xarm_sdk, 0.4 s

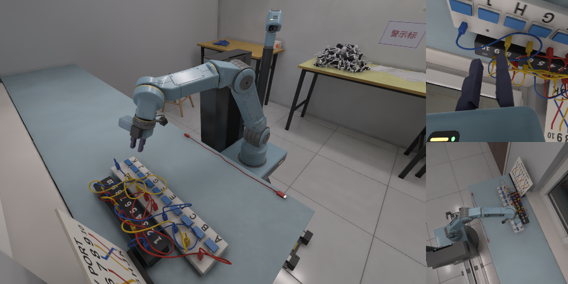R -53 -583 139, -13 -32 -94, 89 38 -26, 19. Base. Camera 478 -782 555, -55 58 -60, 72 70 2
arm.set_servo_cartesian([-53.2, -583.4, 139.4, -164.7, 13.6, 116.6])
arm.set_gripper_position(223)
base.move(0.0, 0.0, 0.0)

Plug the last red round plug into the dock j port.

arm.set_servo_cartesian([-60.4, -523.4, 136.8, -161.3, -0.1, 127.4])
base.move(-0.1, 0.0, 0.0)
